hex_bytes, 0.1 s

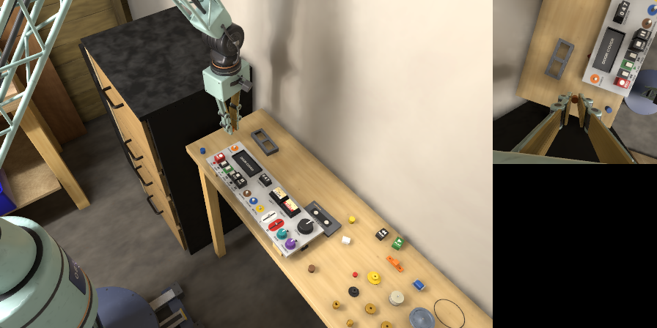R -70 878 884, 1 100 1, -68 1 -73, 16. Base. Camera 947, -2 78 63, 100 2 0

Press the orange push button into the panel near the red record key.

8BD87F7BE7FA804893F37800800800
